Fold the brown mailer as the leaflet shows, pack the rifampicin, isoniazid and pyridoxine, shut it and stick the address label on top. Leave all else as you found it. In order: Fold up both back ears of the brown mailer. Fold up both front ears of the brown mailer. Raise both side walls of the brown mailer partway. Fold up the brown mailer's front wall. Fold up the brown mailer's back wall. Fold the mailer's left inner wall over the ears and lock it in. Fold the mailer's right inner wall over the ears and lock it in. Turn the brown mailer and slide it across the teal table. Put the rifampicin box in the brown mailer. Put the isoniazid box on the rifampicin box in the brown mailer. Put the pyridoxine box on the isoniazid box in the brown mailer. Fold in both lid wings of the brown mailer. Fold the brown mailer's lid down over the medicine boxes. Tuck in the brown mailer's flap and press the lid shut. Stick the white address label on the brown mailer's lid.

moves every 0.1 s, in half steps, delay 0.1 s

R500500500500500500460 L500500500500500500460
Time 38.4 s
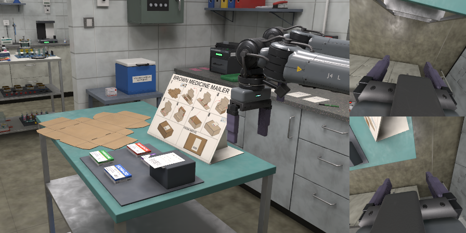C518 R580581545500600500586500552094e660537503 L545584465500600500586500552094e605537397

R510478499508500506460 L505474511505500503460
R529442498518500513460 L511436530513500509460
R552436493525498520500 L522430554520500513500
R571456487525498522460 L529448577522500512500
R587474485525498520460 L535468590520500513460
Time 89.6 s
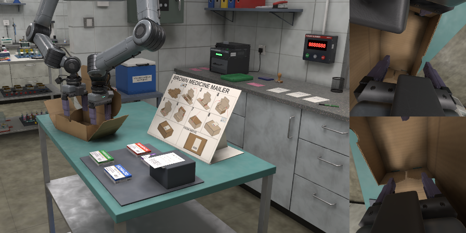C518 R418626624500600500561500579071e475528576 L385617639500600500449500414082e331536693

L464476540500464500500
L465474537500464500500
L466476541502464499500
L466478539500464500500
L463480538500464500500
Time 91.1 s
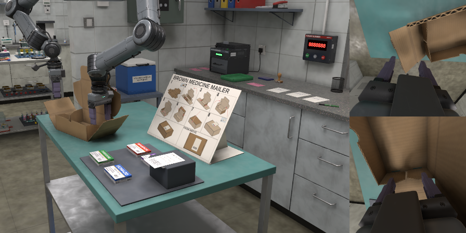C518 R418626624500600500561500579072e475528576 L355608672500600500546500411065e299506719

L457502538499464498500
L457502540500462500500
L463506536500462500500
L467518530500466500500
L475552522500480500500
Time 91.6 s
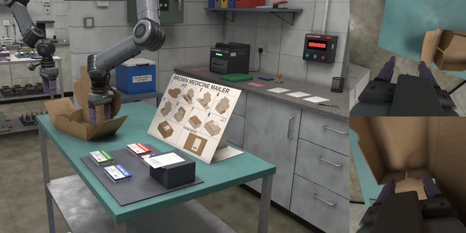C518 R418626624500600500561500579072e475528576 L343610683500600500576500434065e296495728

L482578516
L493554506
L498518501498500501500
hold
hold
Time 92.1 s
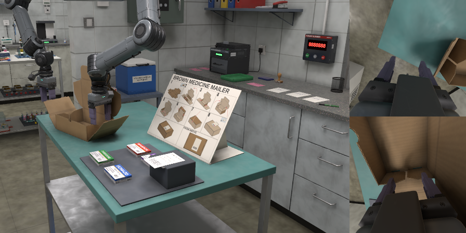C518 R418626624500600500561500579072e475528576 L340621685500600500577500437065e297499726

hold
hold
L520494490500502500500
L539486478
L543480471500502500500
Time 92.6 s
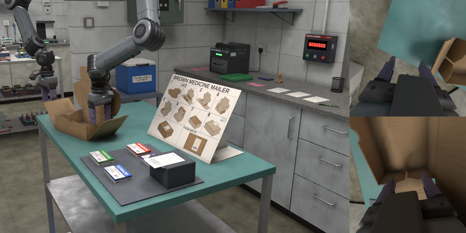C518 R418626624500600500561500579072e475528576 L345619683500600500577500436065e298501725

L537476470e507520488
L537474468
L539476468
L539478463
L540484465
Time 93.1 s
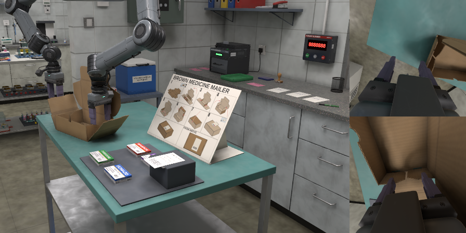C518 R418626624499600500561500579071e475528576 L355613675500600500577500436065e300507719

L540488465
L542492465
L541496463
L540500465
L539508468
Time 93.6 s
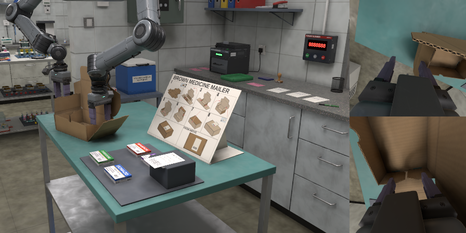C518 R418626624500600500561500579072e475528576 L367611665500600500576500436064e305517708

L533516471
L528522475e527528478
L525528478e526524482
L522534481
L518538484
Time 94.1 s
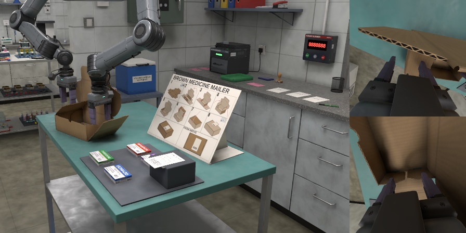C518 R418626624500600500561500579072e475528576 L374617659500600500576500436064e312524701

L514538485
L515538487
L509540489
L503542497
L493542504
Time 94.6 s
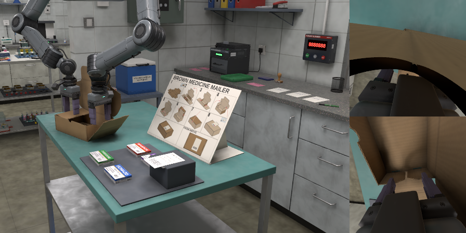C518 R418626624500600500561500579072e475528576 L377629656500600500576500435065e316527697

L484540511
L480536516
L477532519501500502475
L485528513507500508500
L497524503513500515500
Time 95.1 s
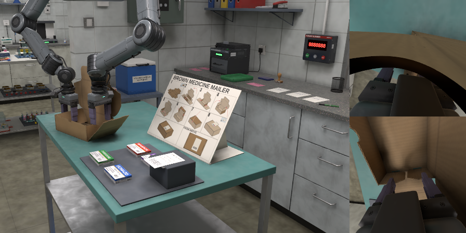C518 R418626624500600500561500579072e475528576 L373637660498600502576503436065e316527696

L503512495510500512500
hold
hold
L498500501500500500460
hold
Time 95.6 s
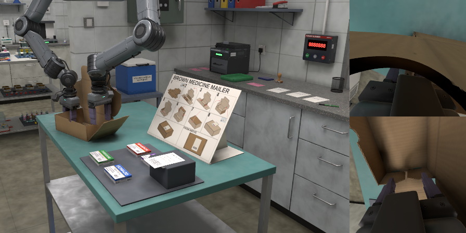C518 R418626624500600500561500579072e475528576 L373639659493600506576509436019e320530694

hold
hold
hold
L497496503
L495492504
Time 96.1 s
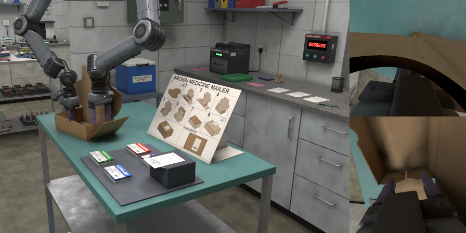C518 R418626623500600500561500579072e475528576 L374638659494600504576507436014e319529694

L493494504
L492500507
L492508507
L492514507
L492516507
